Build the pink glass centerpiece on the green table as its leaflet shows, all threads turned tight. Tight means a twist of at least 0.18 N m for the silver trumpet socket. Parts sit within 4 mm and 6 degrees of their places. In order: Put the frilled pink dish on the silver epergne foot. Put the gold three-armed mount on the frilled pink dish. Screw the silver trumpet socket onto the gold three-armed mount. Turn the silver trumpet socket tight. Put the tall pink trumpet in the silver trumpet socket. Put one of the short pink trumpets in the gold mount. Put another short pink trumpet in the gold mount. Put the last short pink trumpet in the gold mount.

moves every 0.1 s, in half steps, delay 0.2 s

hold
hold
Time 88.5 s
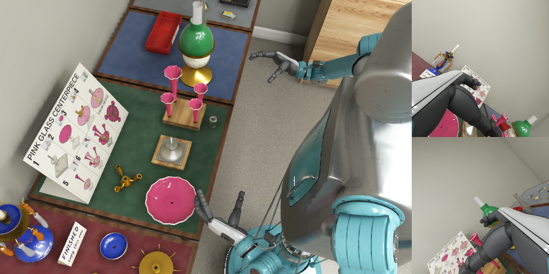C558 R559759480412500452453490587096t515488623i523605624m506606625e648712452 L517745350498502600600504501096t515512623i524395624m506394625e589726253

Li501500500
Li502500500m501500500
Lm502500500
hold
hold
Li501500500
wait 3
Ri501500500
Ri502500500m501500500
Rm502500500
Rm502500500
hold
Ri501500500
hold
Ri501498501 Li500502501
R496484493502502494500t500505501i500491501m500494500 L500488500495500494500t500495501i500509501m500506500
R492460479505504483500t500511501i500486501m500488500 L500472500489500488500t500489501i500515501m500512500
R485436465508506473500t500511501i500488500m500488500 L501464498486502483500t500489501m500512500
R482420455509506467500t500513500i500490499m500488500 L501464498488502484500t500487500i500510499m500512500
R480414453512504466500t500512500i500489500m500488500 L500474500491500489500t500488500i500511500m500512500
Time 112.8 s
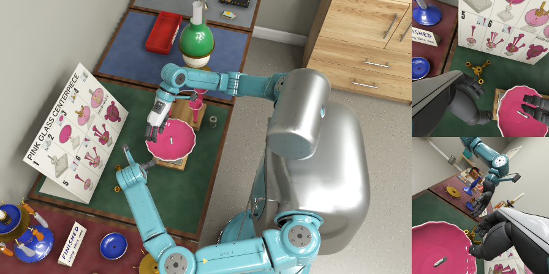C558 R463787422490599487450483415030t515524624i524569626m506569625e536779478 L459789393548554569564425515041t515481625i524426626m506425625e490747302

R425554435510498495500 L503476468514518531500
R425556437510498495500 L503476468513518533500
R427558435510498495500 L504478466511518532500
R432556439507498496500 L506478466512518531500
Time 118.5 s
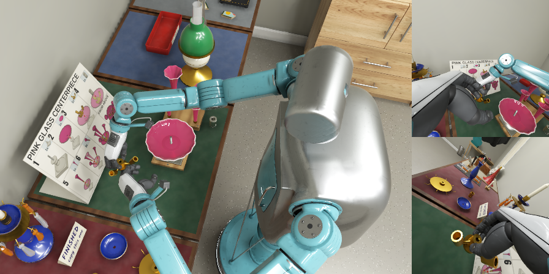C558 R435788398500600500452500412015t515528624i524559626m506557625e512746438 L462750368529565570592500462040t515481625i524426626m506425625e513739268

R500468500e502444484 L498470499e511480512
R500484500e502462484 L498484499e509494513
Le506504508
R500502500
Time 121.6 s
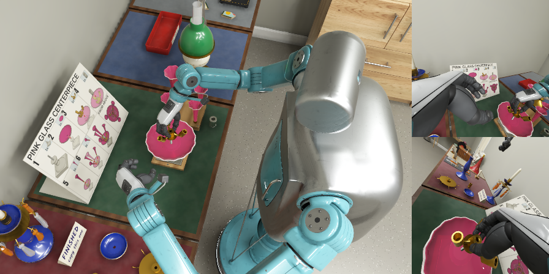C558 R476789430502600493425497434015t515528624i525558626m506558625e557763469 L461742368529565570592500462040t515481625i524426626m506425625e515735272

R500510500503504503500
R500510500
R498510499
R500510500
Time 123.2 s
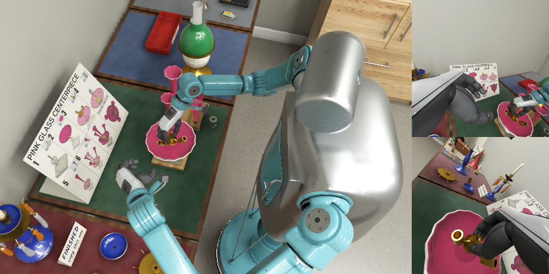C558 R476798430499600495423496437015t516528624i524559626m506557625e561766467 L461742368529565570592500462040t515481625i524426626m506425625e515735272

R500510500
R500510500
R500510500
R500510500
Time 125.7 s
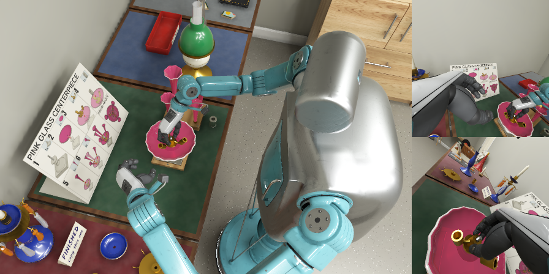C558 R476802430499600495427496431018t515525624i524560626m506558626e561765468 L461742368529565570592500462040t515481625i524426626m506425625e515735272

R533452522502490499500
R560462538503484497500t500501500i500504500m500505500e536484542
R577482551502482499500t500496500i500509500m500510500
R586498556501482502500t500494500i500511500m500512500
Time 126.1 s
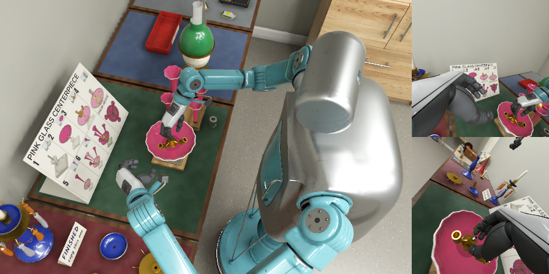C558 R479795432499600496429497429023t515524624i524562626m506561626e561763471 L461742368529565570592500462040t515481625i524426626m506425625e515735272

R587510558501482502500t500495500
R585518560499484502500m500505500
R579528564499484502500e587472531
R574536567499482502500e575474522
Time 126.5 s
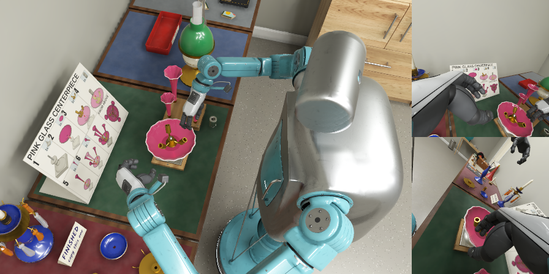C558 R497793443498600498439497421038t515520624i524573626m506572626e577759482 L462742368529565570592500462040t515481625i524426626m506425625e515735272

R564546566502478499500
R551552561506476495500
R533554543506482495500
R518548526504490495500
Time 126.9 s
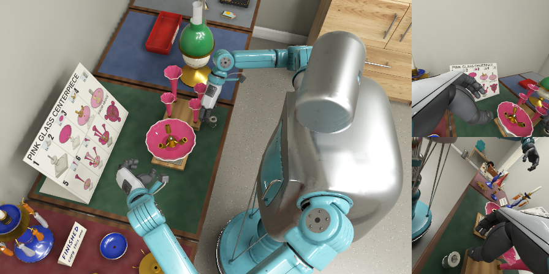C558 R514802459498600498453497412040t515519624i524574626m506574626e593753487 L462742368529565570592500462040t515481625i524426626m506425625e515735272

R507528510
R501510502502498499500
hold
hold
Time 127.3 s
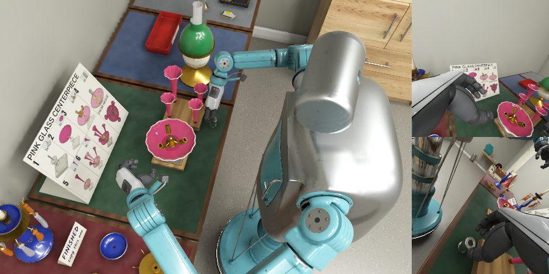C558 R518810464500600500459500409040t515519624i524574626m506574626e594752488 L461742368529565570592500462040t515481625i524426626m506425625e515735272

hold
R500518500
R498538499498500501500
R498542499
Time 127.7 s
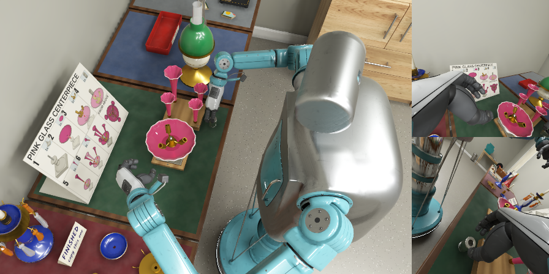C558 R518810464500600501459501409040t515519624i524574626m506574626e594752488 L461742368529565570592500462040t515481625i524426626m506425625e515735272

R500534500t500504500i500495500m500497500
R500522500t500507500i500493500m500494500
R500510500
Rt500505500i500493500m500494500
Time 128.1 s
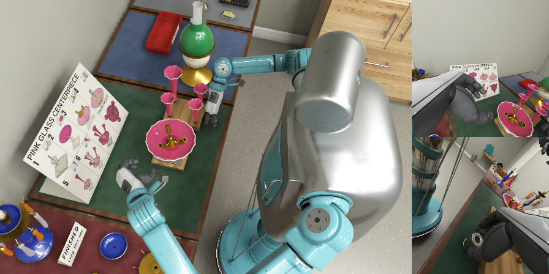C558 R517818464500600499459499409039t515519624i524573626m506574626e593755485 L461742368529565570592500462040t515481625i524426626m506425625e515735272

Rt500501500i500493500m500494500
Rt500499500i500493500m500494500
Ri500498499m500494500
Rm500494500
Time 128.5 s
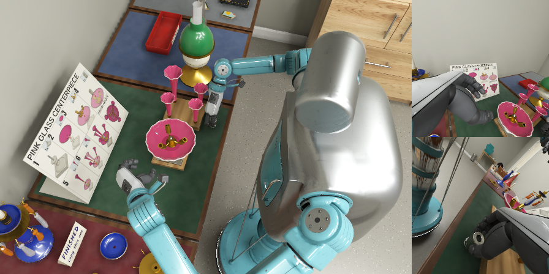C558 R517819464500600500459499409026t515525625i524565626m506566626e593756485 L461742368529565570592500462040t515481625i524426626m506425625e515735272

Rt500503499i499496499m500499499
Rt501509498i499494499m500498498
R500498500t501513498i499492499m500497498
R500490500t501512498m500496498
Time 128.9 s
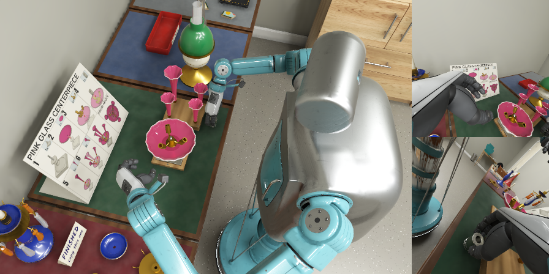C558 R517819464500600500459499409024t515523625i524563625m506562626e593756485 L461742368529565570592500462040t515481625i524426626m506425625e515735272

R500478500
R500466500t501510498
R500458500
R500458500t502511497i498492497m500495498
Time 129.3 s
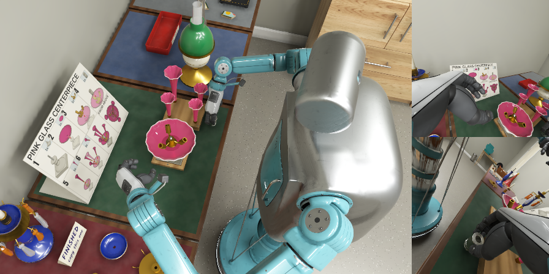C558 R517816464500600500459500409022t514525624i524561626m507562625e593755486 L461742368529565570592500462040t515481625i524426626m506425625e515735272

R500466500t502513497
R500480500t502514497i498491497m499494498
Rm499495498
hold
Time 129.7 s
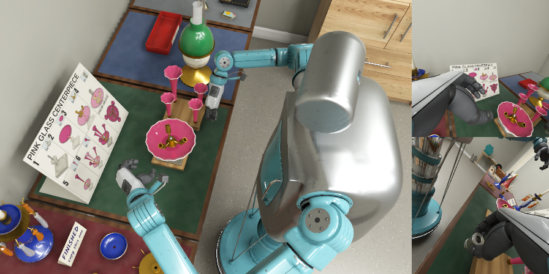C558 R517808464500600500459500409022t514525624i524561626m507562625e594752488 L461742368529565570592500462040t515481625i524426626m506425625e515735272

hold
hold
R491484481502492501500
R480466461504484501500
R467450447505476504500
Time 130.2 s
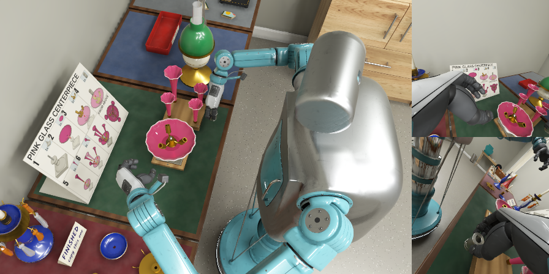C558 R517807463500600500459500409021t514525624i524561626m506562625e594751489 L462742368529565570592500462040t515481625i524426626m506425625e515735272

R459442440505470504500
R451436438504468501500
R442436440502466499500
R435440444501464496500
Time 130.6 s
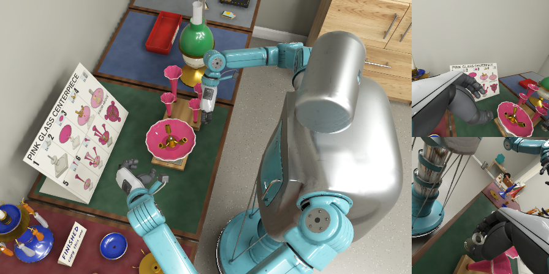C558 R510796452498600503477503403021t514525624i524561626m506562625e584752490 L462742368529565570592500462040t515481625i524426626m506425625e515735272

R426446446499464496500
R417456447497464495500
R413468448497466495500
R416482453497468497500
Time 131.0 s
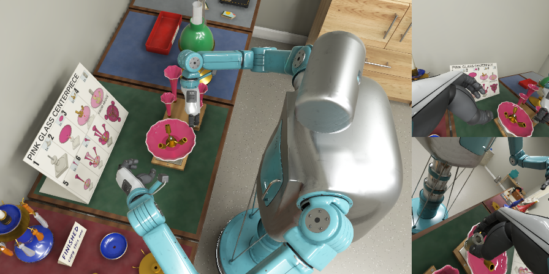C558 R496785440500600504504504400021t514525624i524561626m506562625e560752484 L461742368529565570592500462040t515481625i524426626m506425625e515735272

R425496458497474497500
R449514473499484498500e442474463
R475524487498492499500e473484484
R490518497
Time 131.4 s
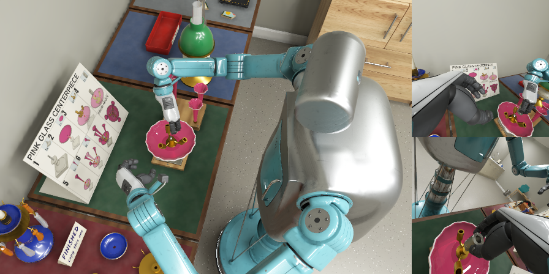C558 R479782430503600501525501403021t514525624i524561626m506562625e536748471 L461742368529565570592500462040t515481625i524426626m506425625e515735272

hold
R500500500
hold
R500500500502500501500t503514497i498490497m500496499
hold
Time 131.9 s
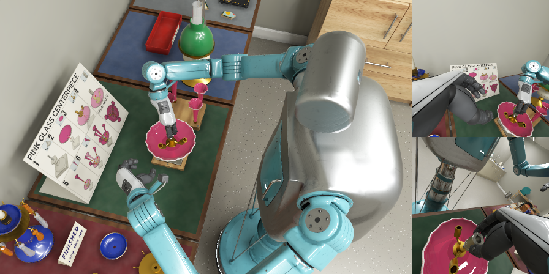C558 R477785430503600501527500404021t514525624i524561626m506562625e533746468 L462742368529565570592500462040t515481625i524426626m506425625e515735272

hold
R500500500
R500504500
R500508500
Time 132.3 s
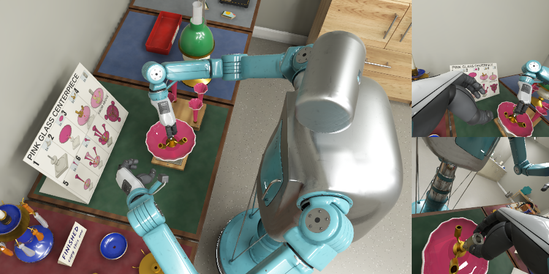C558 R477785429503600502527501404021t515525624i524561626m506562625e532746468 L461742368529565570592500462040t515481625i524426626m506425625e515735272

R500508500
R500508500
R501510498
R501510498
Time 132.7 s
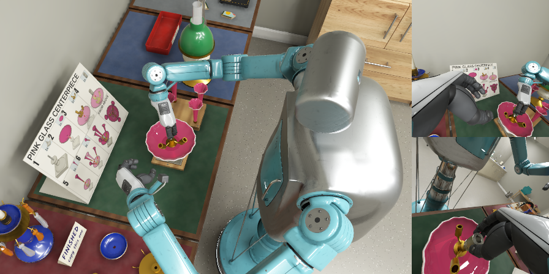C558 R477787430503600502527501404021t515525624i524561626m506562625e533746468 L461742368529565570592500462040t515481625i524426626m506425625e515735272

R500510500
R502510501
R500496500
hold
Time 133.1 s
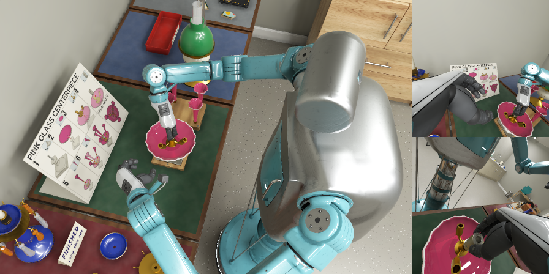C558 R477789429503600502527501404021t515525624i524561626m506562625e533747468 L462742368529565570592500462040t515481625i524426626m506425625e515735272

hold
hold
hold
hold
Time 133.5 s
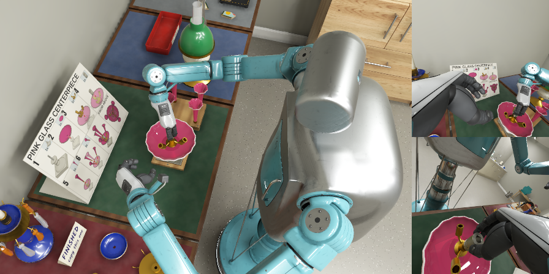C558 R477788429503600502527501404021t515525625i524561626m506562625e533747468 L461742368529565570592500462040t515481625i524426626m506425625e515735272

R502494499
R502490499
R500492500
hold
hold
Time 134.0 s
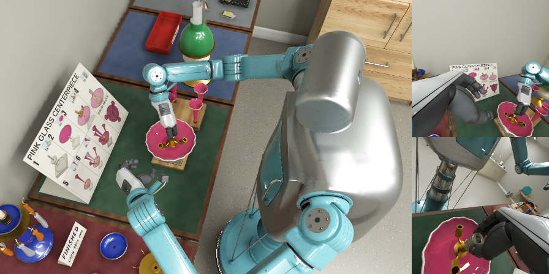C558 R477787429503600502527501404021t515525625i524561626m506562625e533746468 L461742368529565570592500462040t515481625i524426626m506425625e515735272

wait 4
R500500500
R500504500
R501508498
R501510498
R500508500t501513497i499489496m500497499
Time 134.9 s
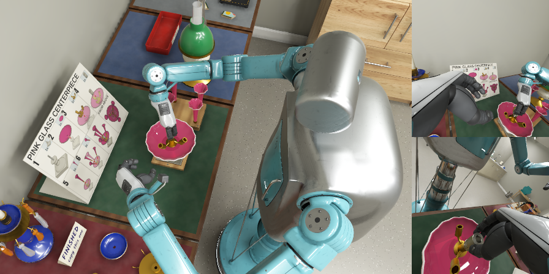C558 R477787429503600502527501404021t515525625i524561626m506562625e533746468 L461742368529565570592500462040t515481625i524426626m506425625e515735272

R500508500
R500508500498500499500
R499508502496500499500
R499506502
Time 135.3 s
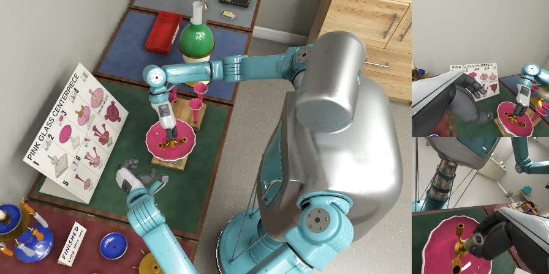C558 R477789429503600502527501404021t514525624i525560626m506562626e533747468 L461742368529565570592500462040t515481625i524426626m506425625e515735272

R500500500500500500500
Rt504514497
hold
hold
hold
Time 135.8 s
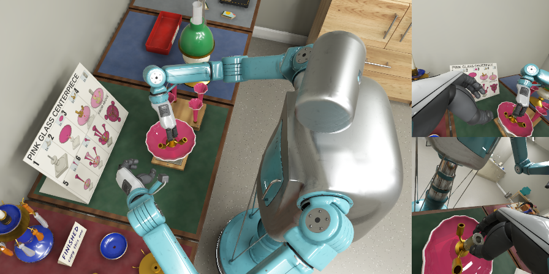C558 R477790429503600500527499404021t514525624i525560626m506562625e533747467 L461742368529565570592500462040t515481625i524426626m506425625e515735272

hold
R500500500500520500500
R500500500500544500500
R500500500500570500500t504512497i497491497m500498499
R502500501500588500500
R502500501500598500500i497492497
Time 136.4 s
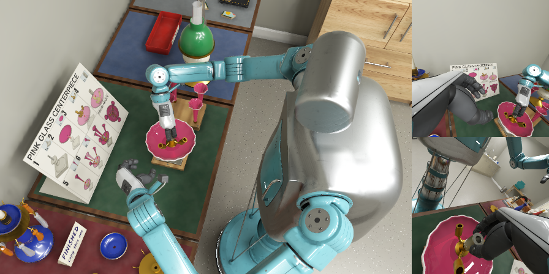C558 R477790429503600500512499401021t514525624i525560626m506562625e537749470 L461742368529565570592500462040t515481625i524426626m506425625e515735272

R502500501500600500500i498492497
R502500501500600500500
R502500499500600500500e556540485
R502500499500600500500t505510498
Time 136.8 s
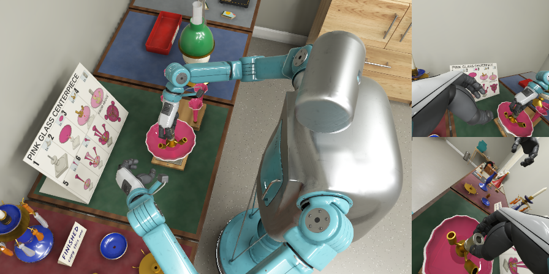C558 R477790429503600499455500411021t514525624i524561626m506562625e551756476 L461742368529565570592500462040t515481625i524426626m506425625e515735272

R502500499500600500500
R502500499500600500500
R502500499500600500500
R505502497502602501500
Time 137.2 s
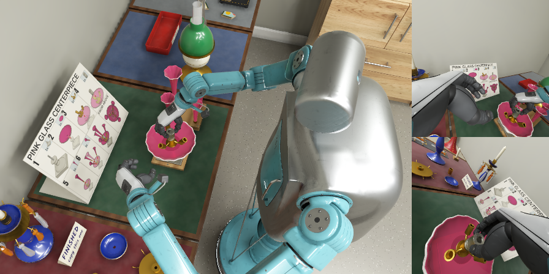C558 R477790430501600497404500472021t514526624i524561626m506563626e560764470 L461742368529565570592500462040t515481625i524426626m506425625e515735272

R505502497502602501500
R504500495501600498500e464512415
R504500495501596498500e453498426
R504500495501580498500
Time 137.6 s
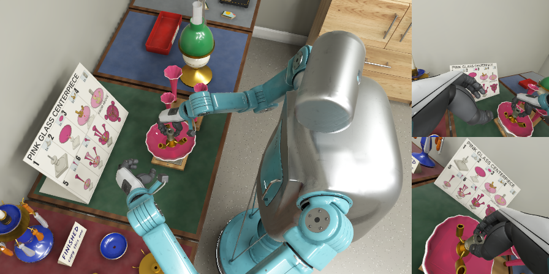C558 R477790430497600497410499544021t515526624i524562626m506564626e560772452 L461742368529565570592500462040t515481625i524426626m506425625e515735272

R504500495501558498500t502506499i499492498
R504500495501524498500t500502500i499497500m500499500
R502500494501488498500t500499500i500501500m500501500
R502502494501446498500t500498500m500501500
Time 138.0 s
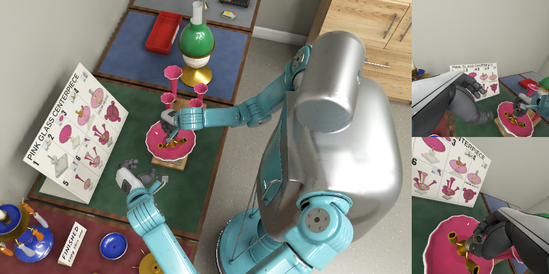C558 R477790430496600498449500586021t516527624i524562626m506564626e552771439 L461742368529565570592500462040t515481625i524426626m506425625e515735272

R501502496501414498500t500498500i500501499m500502500e535500581
R501502498501398498500t500497500i500501500m500502500
R501500498501394498500i499502499m500502499
R500500500500394500500t500499500
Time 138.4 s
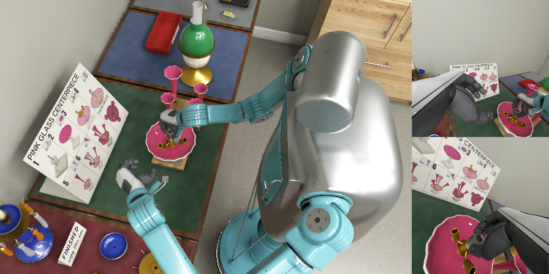C558 R477790430497600498425499566026t515525624i525565626m506567626e556772447 L462742368529565570592500462040t515481625i524426626m506425625e515735272

R500500500498396499500t500501500
R499500502498396499500i500502500m500501500
R499500504498396499500i500503500
R497500503498396499500
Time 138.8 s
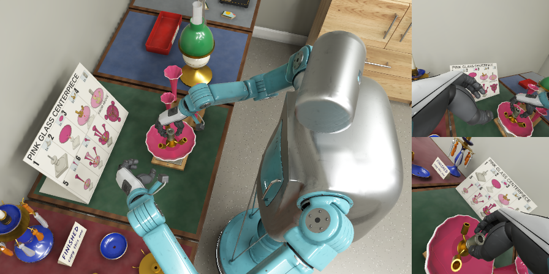C558 R477790429500600498400500504029t515523624i524566625m506569626e561766467 L462742368529565570592500462040t515481625i524426626m506425625e515735272

R497500503498396499500
R498498501500396500500
R498498501500396500500
R498498499498396499500
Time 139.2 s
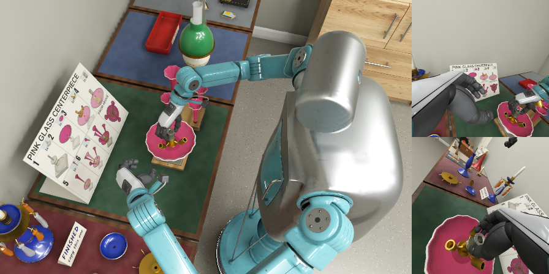C558 R477790429502600498432500427030t515525624i524569625m506569626e555755478 L462742368529565570592500462040t515481625i524426626m506425625e515735272

R498500499498396499500
R499500498500394500500
R499498498500398500500i500498500m500496500
R498498499500416500500i500496500m500494500
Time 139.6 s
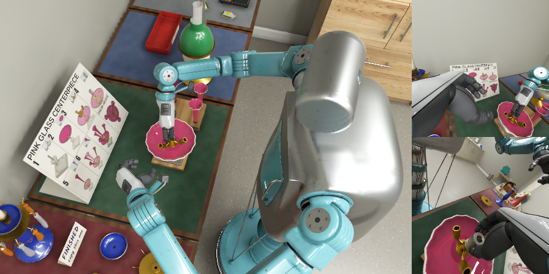C558 R477790430503600500501500400030t516524624i524569625m506569626e539748474 L461742368529565570592500462040t515481625i524426626m506425625e515735272

R500500500500440500500i500496500
R502500501502468501500i500496500m500494499
R500500500502488501500i500495500m500494499
R500500500m500499500
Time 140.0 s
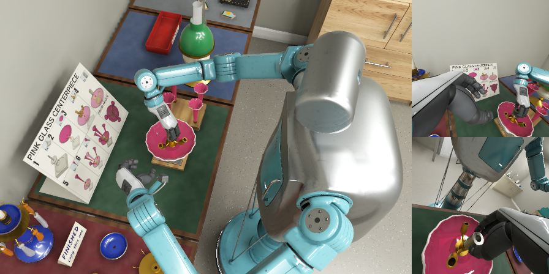C558 R477790429503600500558499419026t516524624i524566625m506564626e525741463 L461742368529565570592500462040t515481625i524426626m506425625e515735272

Rt500502500i500499500m500499500
R499500502500504500500t500506499i499499499m500498499
R499502502500522500500t500509498i499498499m500496498
R500502500500544500500t500507498
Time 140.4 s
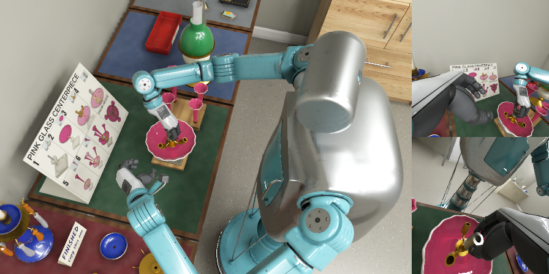C558 R477790429503600501563499422024t516524624i524564626m506563626e525740462 L462742368529565570592500462040t515481625i524426626m506425625e515735272

R500500500500570500500t501508499i500496499m500495498
R500500500500588500500
R499500502500598500500i500496499
R501502502500602500500t502510498i499496499m500494498
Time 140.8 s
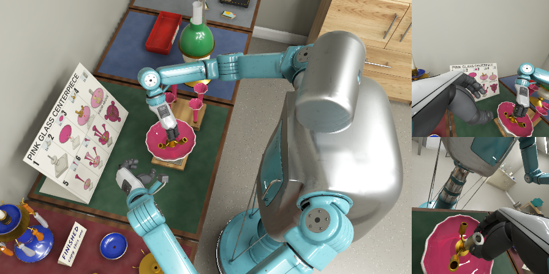C558 R477790429503600501537500407023t515525624i524564625m506562625e531744468 L461742368529565570592500462040t515481625i524426626m506425625e515735272

R502502501500602500500t502511498i499495499
R502502501500600500500
R502502501500600500500e567532513
R504502499499600502500
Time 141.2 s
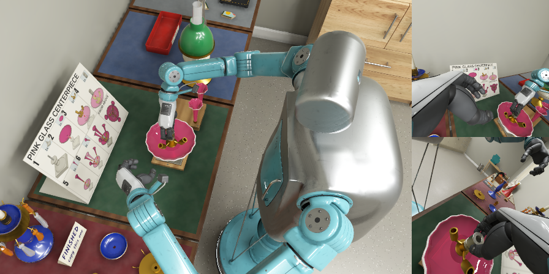C558 R477790430503600499465500406022t515526624i524563625m506562625e547751477 L461742368529565570592500462040t515481625i524426626m506425625e515735272

R505502497499602502500
R503502497500602500500
R503502497500602500500e515554432
R503502497500602500500
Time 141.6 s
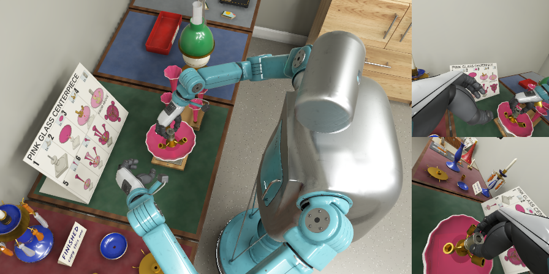C558 R477790430501600498411500454022t514527624i524564625m506563626e558758478 L461742368529565570592500462040t515481625i524426626m506425625e515735272

R503502497500602500500t504510497m500492497
R501502496500602500500
R502502494501602498500
R502500494502598499500
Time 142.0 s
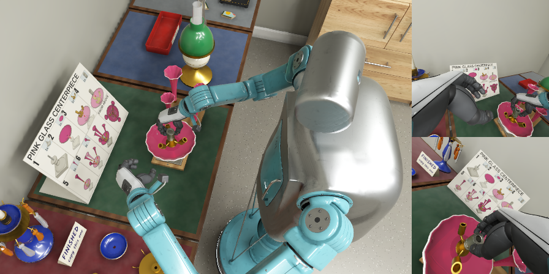C558 R477790430499600497403500526022t514527624i524564625m506563626e559768462 L461742368529565570592500462040t515481625i524426626m506425625e515735272

R502500492502580499500
R502500492502556501500t502508499i499496499m499495498
R500500494500522500500t501502500i500499500m500498500
R500500494501490498500t500499500i500501500m500501500e499498512
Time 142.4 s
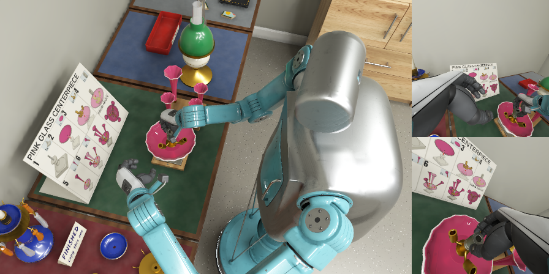C558 R477790430497600498442499581022t515526624i524564625m507562626e553771443 L461742368529565570592500462040t515481625i524426626m506425625e515735272

R499500496501448498500t500498500i500501500
R499502496501414498500t500498500i500502500m500501500
R501502496501396498500t500497500i500502500m500501500
R501500498500394500500t500499500i500502500m500501499e533476603
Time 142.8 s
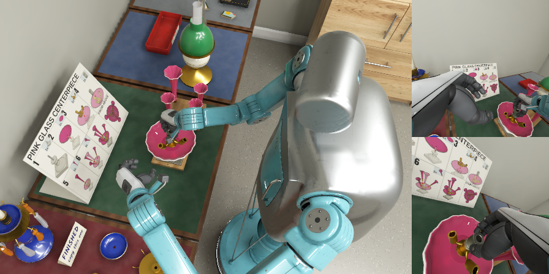C558 R477790430497600498438499578025t515525624i524565626m506565626e553771444 L461742368529565570592500462040t515481625i524426626m506425625e515735272

R500500500498396499500t500501500
R500500500498396499500
R500500500498396499500t500501500
R498500499498396499500
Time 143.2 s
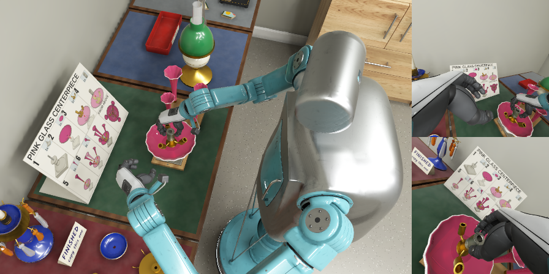C558 R477791430499600498401500513028t515524624i524567626m506567626e560767465 L462742368529565570592500462040t515481625i524426626m506425625e515735272

R498500499498396499500
R498500501498396499500e454458522
R498500501500396500500
R498500499500396500500
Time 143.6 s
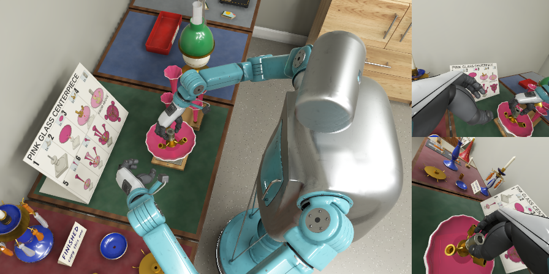C558 R477791429501600498419500441028t515525624i524567626m506567625e557756479 L462742368529565570592500462040t515481625i524426626m506425625e515735272

R500498500500396500500
R501498498499396498500i500501500m500501500
R499500498501394498500m500503500
R499500498500398500500t500503500i500496500m500497500
